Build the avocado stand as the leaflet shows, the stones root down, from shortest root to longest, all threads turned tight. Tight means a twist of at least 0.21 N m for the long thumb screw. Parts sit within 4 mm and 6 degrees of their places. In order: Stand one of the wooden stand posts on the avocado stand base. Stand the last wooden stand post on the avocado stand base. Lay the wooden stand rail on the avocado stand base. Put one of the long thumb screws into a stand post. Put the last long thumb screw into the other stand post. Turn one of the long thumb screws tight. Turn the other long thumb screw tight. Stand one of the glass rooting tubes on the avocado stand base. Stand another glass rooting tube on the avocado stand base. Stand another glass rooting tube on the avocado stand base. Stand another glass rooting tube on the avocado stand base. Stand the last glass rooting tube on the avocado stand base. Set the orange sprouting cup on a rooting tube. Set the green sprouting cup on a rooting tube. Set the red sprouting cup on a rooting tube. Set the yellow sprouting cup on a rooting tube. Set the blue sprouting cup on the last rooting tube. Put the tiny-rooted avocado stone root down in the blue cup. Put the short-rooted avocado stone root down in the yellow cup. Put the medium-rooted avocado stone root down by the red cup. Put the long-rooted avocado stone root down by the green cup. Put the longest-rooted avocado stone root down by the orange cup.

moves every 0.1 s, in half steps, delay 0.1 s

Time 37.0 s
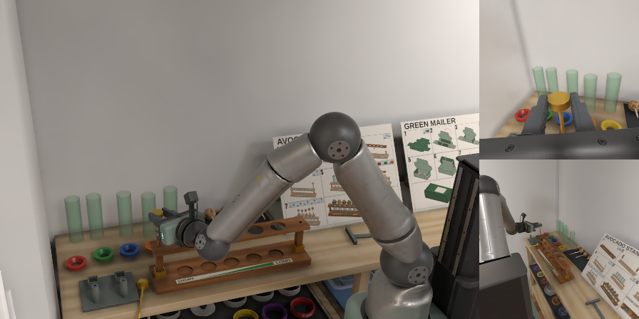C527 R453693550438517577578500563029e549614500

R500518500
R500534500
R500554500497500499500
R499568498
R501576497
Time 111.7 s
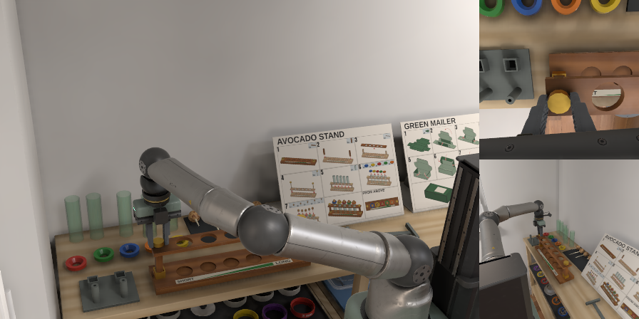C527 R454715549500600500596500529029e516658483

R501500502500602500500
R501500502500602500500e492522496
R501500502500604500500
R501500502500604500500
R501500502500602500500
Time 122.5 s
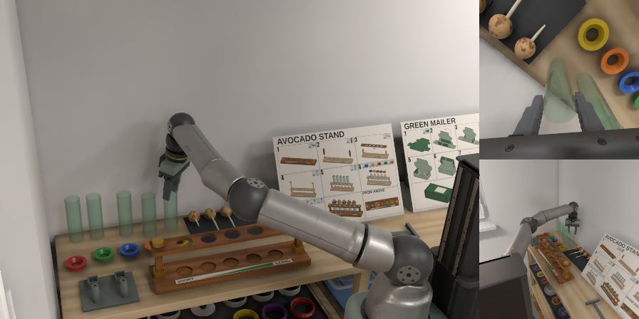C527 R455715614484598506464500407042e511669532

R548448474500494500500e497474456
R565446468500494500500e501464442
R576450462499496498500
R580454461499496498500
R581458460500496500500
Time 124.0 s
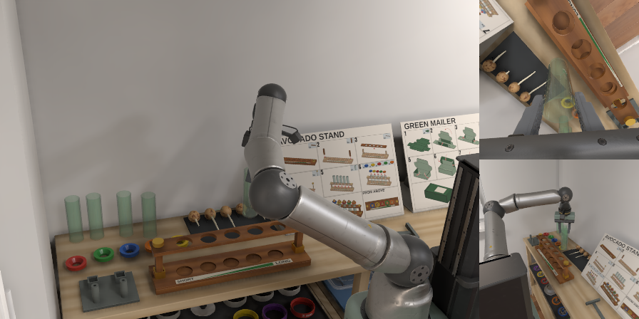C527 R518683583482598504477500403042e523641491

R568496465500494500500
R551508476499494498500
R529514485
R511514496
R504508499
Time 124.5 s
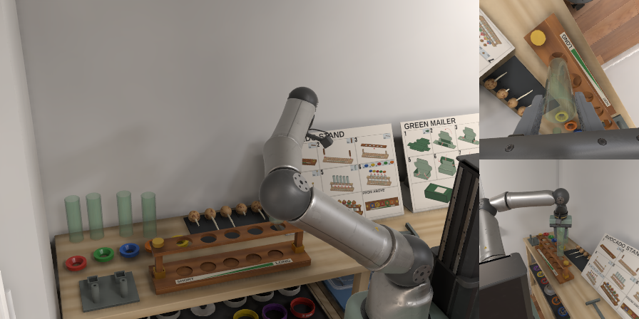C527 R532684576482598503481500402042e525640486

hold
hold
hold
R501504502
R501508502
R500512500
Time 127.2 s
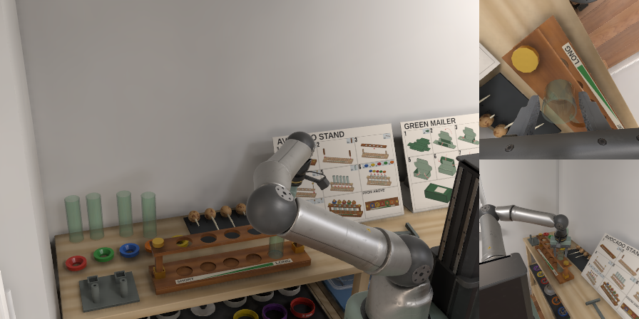C527 R532713576483598503480500402052e519648487

R500478500
R492460503
R481446507501498502500
R452450515499494504500
R424462525500494506500e497496516
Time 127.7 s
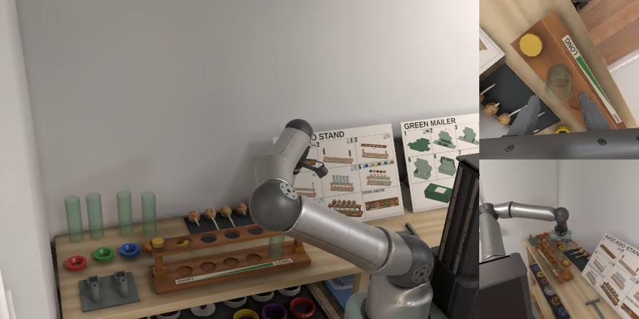C527 R527702578481598503483500402052e521645487

R405476532502494506500e489508523
R397488532502494506503e489510527
R396494535500496506500e487510534
R394496536500496506500e484514540
R394498536502494506500e485516541
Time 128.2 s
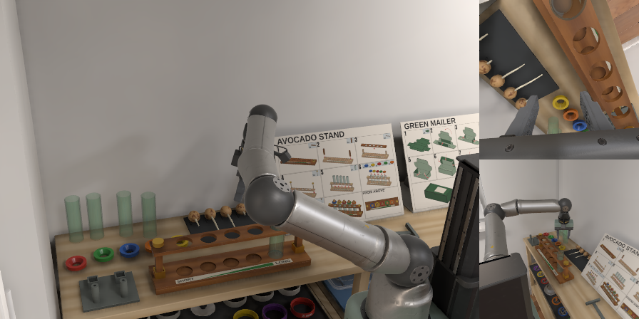C527 R499698587476597502488499401055e517648496

R393502534502494506500e486518543
R393504534500496506500e485518548
R396504535501496508500e485520552
R396506535503494508500e486524556
R396510535502494506500e488528562
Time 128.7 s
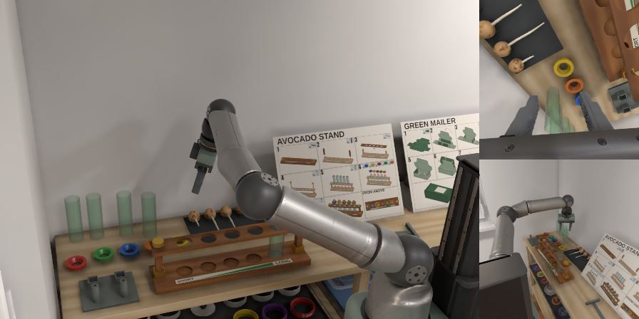C527 R473698596472596502492500400055e514652506

R396514535501496508500
R401520531501496508500
R416524526502494506500
R435528519502496506500
R460526512500498506500
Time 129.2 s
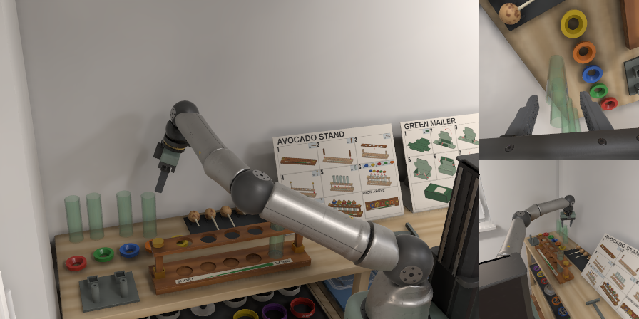C527 R446704604468595501497500400055e512662527

R480520505
R492510503
hold
hold
hold
R498508501
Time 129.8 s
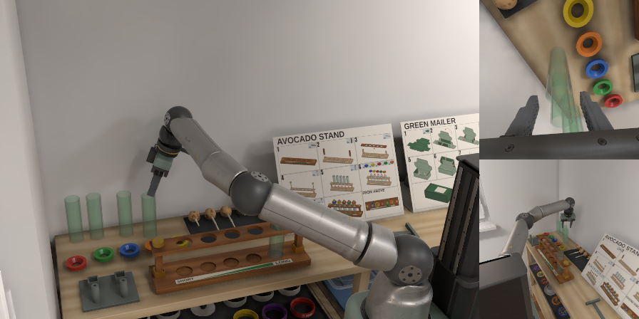C527 R443707604466594501498500400055e511663528

R494520502
R490530501
R487534500
R489530500
R492524501
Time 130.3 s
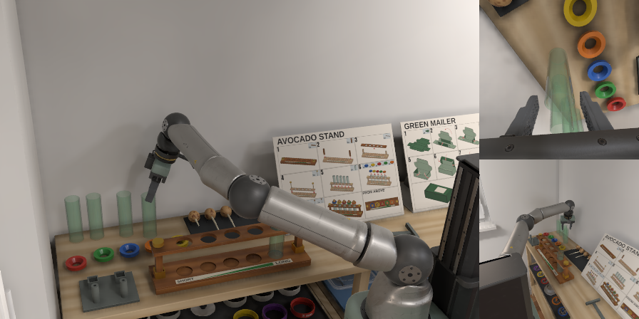C527 R441714605466594501498500400055e510667529

R494516500
R496510501
R500504500
hold
hold
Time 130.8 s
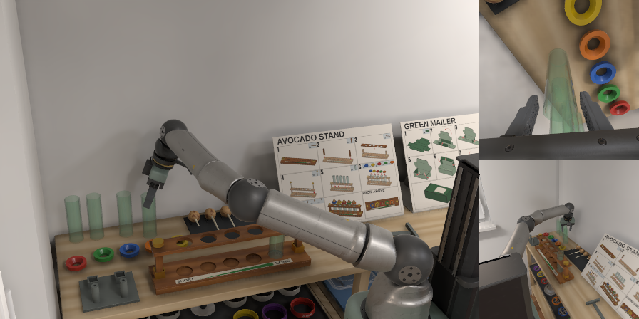C527 R440717605466594501498500400055e510669529

R500500500500498500492
hold
hold
R500500500500500500492
hold
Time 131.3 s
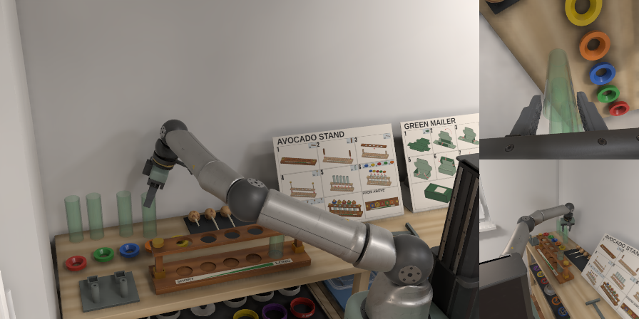C527 R440717605466594500499500400042e510669529

R500500500500500500492
hold
hold
R500498500
R503486497
R513472493
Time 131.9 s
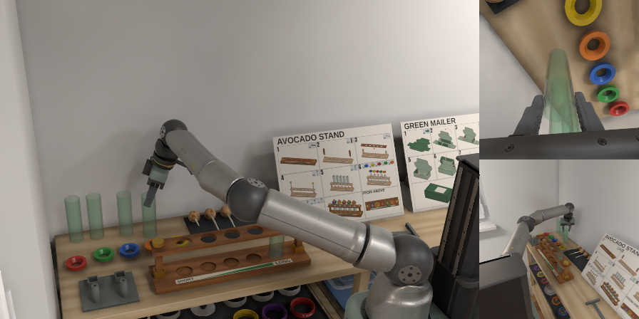C527 R440717605466594500499500400042e510669529

R535456485
R557444475e504464446
R575440465
R584446462
R590450461
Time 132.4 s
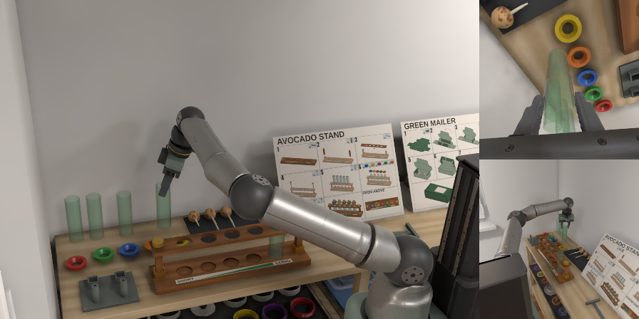C527 R456702597465594501499500400042e512657514

R590454461
R592458459
R593458458e525462438
R593460458e526466442
R594462460e530466447
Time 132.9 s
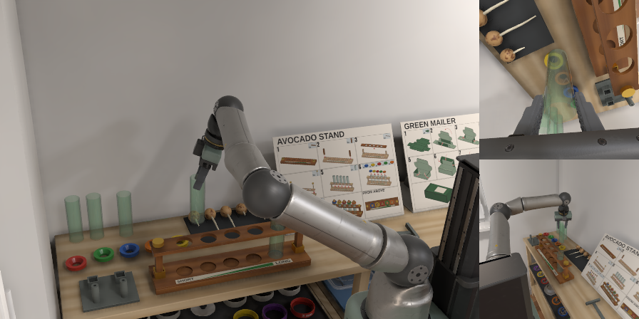C527 R481690586465594501499500400042e519645497

R596464459
R595466458
R595470458500502500500
R592476461e529480456
R579490465
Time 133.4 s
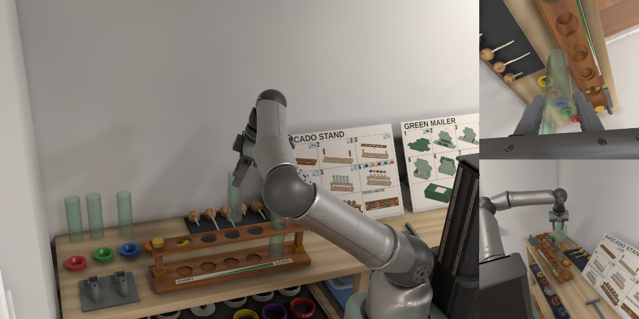C527 R507681575465594501498501400042e528637484

R558506473
R535514485
R517514494
R506508498
hold
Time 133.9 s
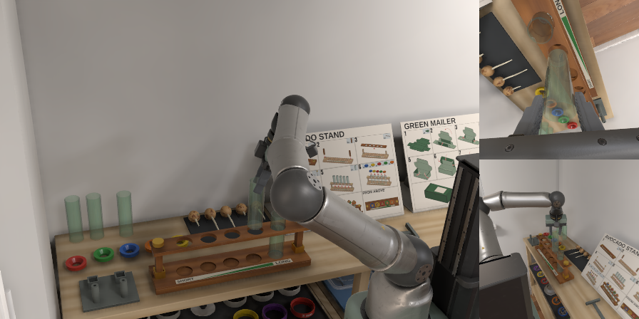C527 R516684571465594501498500400042e530636480

R498500501
hold
R500500500
R502504499
R502508499499500498500
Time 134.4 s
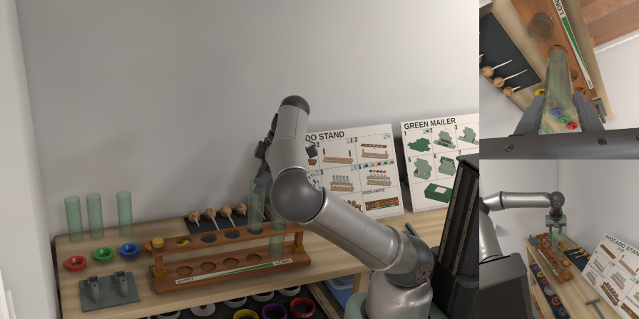C527 R516685571465594501498500400042e530636480

R500512500
R500518500
R502526499
R502536499
R500546500e485518501
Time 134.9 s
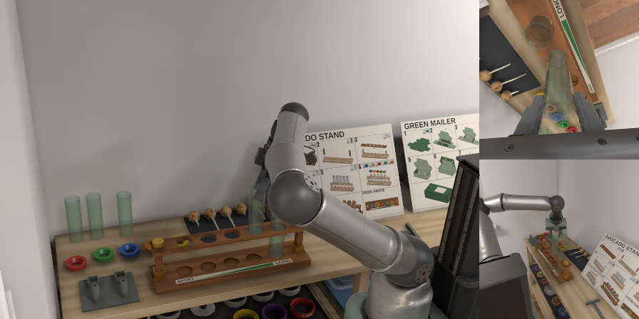C527 R517691571466594501498500400042e529638480

R500552500
R500554500
R501554502
R501550502
R500544500e486520503
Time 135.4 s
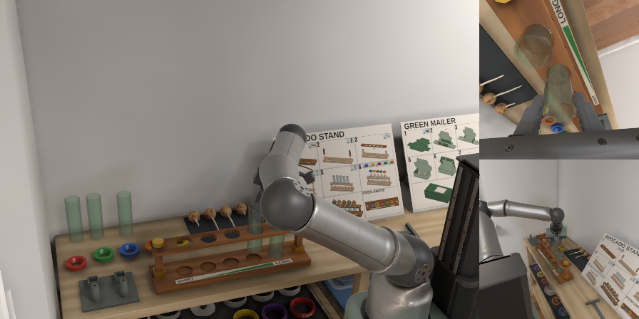C527 R516705571466594501498500400042e526642481

R502534499
R500524500
R500514500
R500508500
R500504500
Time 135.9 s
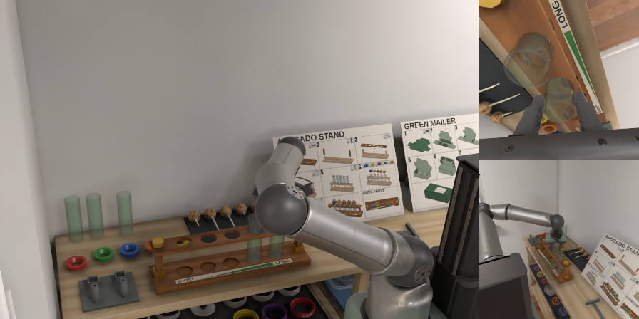C527 R516712571466594501498500400042e523645482

hold
hold
R500502500500500500511
hold
hold
hold
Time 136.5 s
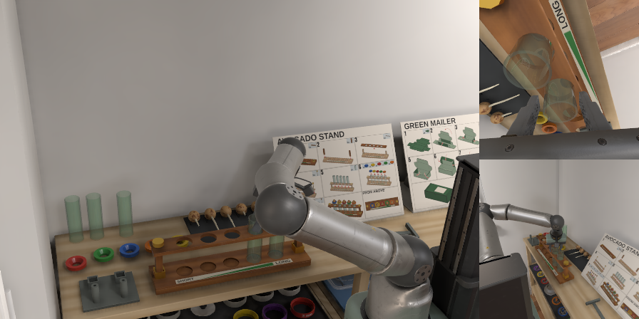C527 R516712571466594501498500400053e523645482

R502496499
R502488499
R504474501502498499500
R506458500503494497500
R503456501505488496500
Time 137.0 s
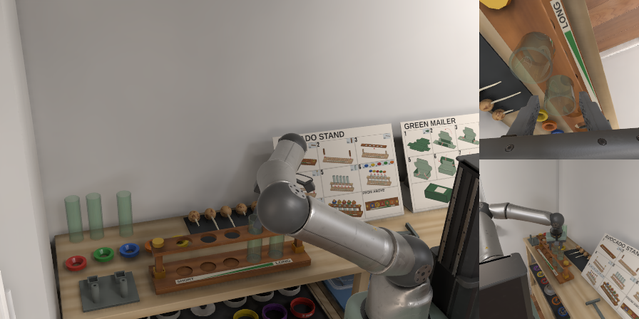C527 R517707571467594501500501400053e525643481

R493464505509480497500e507492495
R484476508513472495500e501500497
R474484509515468495500
R465490510515468495500
R462492512515468495500
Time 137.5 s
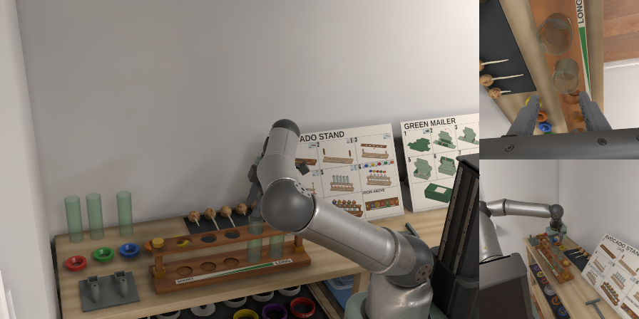C527 R512700573471595505526513404053e526642480

R459494515515468495500
R455494516515468495500
R453494517515468495500
R452496515515468495500e488512508
R450498516515468495500e486514509
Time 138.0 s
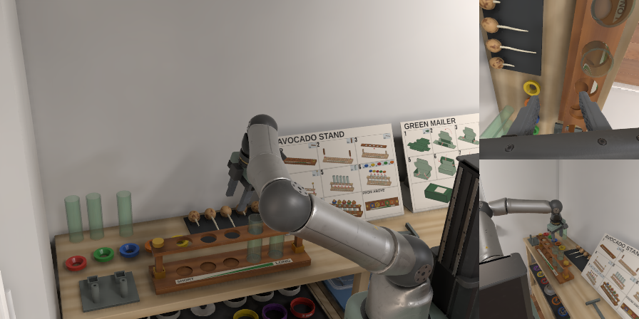C527 R500699577474596510555523419053e524643481

R448498516515468495500e489512510
R449496518515468495500
R447498517515468495500
R445500518515468495500
R447500517515468495500
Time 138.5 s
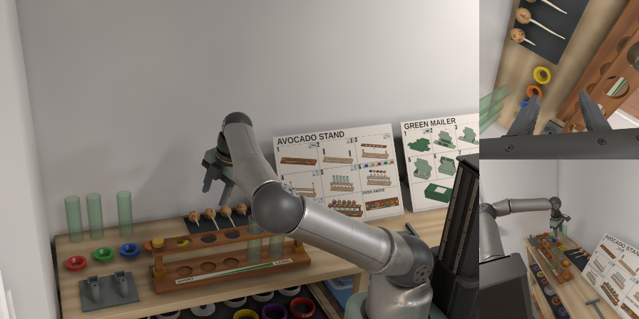C527 R485698582476596515578529444053e521646485

R447498517516468497500
R445500518516468497500
R445500519515468495500e484518521
R445502518515468495500
R445502518515468495503
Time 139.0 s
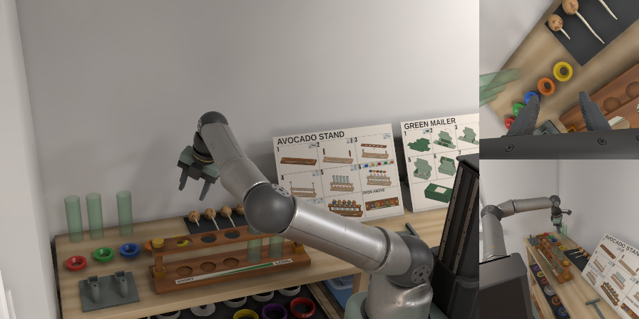C527 R470698587475594522592530476053e517650490

R445500518515468495500
R445502518515468495500
R445502518515468495500
R445504518516468497500
R447504517516468497500
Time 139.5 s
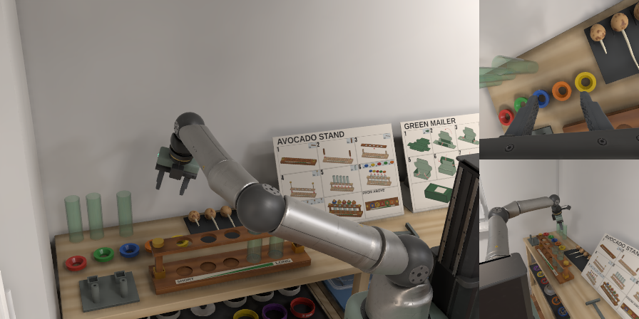C527 R454699592473592527596525509056e514654497

R448504516515468495500
R449504518515468495500
R448504516513468495500
R450504516513468495500
R453506517515468495500
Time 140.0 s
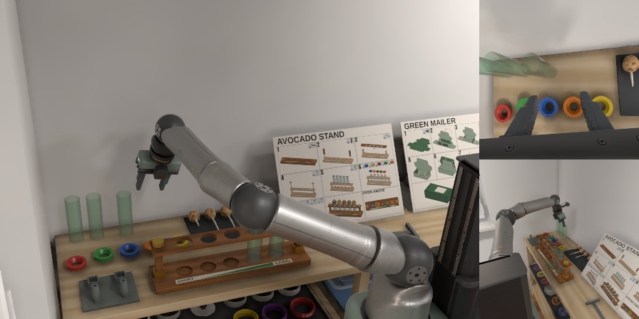C527 R440700597469590531589516542056e511658506

R454508514516468497500
R459508515516468497500
R463510515515468495500
R468512511513470495500
R474516511513474495500
